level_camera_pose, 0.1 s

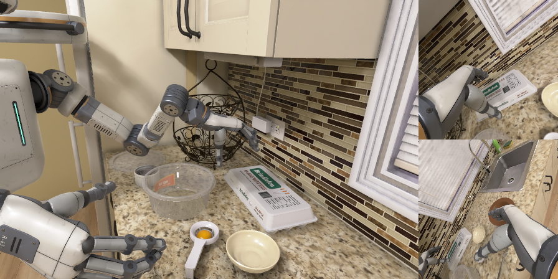R -100 217 288, 57 28 77, 69 34 -64, 96, tips 15 -12 123, 21 106 124, 4 106 125, -13 107 122, -28 104 102. L 84 275 637, 34 94 6, -90 34 -28, 94, tips 15 8 124, 21 -101 125, 4 -102 125, -13 -101 122, -28 -99 105. Camera 477, 1 34 94, 100 -3 0
R475554322557528577569534436096t500500500i500500500m500500500r500500500l500500500 L521569409534594506410534472094t500500500i500500500m500500500r500500500l500500500

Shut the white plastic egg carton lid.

done
